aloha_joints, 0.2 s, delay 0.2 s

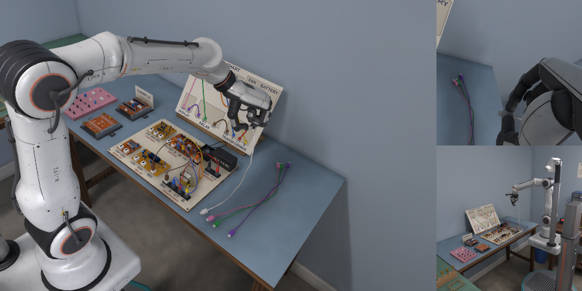R joints 1 0 107 -59 55 43, 625 -120 1117, 1 -20 -98, 80 -59 13, 0, tips 25 52 154, 28 80 157, 9 64 89, -14 61 79, -31 60 72. Torso joints 502. Base. Camera -66 -474 1719, 62 42 -66, 63 -77 11
[0.015, 0.003, 1.875, -1.024, 0.954, 0.743, 0.00, 0.025, 0.052, 0.154, 0.028, 0.080, 0.157, 0.009, 0.064, 0.089, -0.014, 0.061, 0.079, -0.031, 0.060, 0.072, 0.502, 0.000, 0.000, 0.000]

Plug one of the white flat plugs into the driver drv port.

[-0.036, -0.140, 1.884, -1.062, 1.158, 0.458, 0.00, 0.027, 0.064, 0.148, 0.029, 0.067, 0.149, 0.009, 0.064, 0.089, -0.014, 0.061, 0.079, -0.031, 0.060, 0.072, 0.502, 0.000, 0.000, 0.000]
